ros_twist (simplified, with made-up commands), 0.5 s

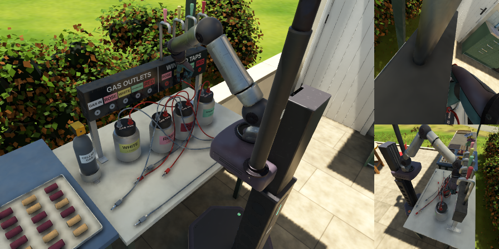R 620 -136 308, 15 15 -98, -15 -97 -17, 20, tips 15 30 124, 24 65 125, 6 65 125, -10 40 64, -21 39 58. Base. Camera -287 766 993, 53 -57 -62, -70 -71 5

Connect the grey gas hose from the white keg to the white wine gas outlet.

twist: {linear: {x: -0.044, y: 0.001, z: 0.000}, angular: {x: 0.00, y: 0.00, z: 0.00}}
gripper: {position: 0.015}
thumb: {thumb_x: 0.000, thumb_y: 0.010, thumb_z: 0.000}
index: {index_x: 0.000, index_y: -0.003, index_z: 0.000}
middle: {middle_x: -0.001, middle_y: -0.004, middle_z: -0.001}
ring: {ring_x: 0.000, ring_y: -0.002, ring_z: 0.002}
little: {little_x: 0.001, little_y: -0.001, little_z: 0.000}
cmd_vel: {linear: {x: 0.000, y: 0.000}, angular: {z: 0.000}}
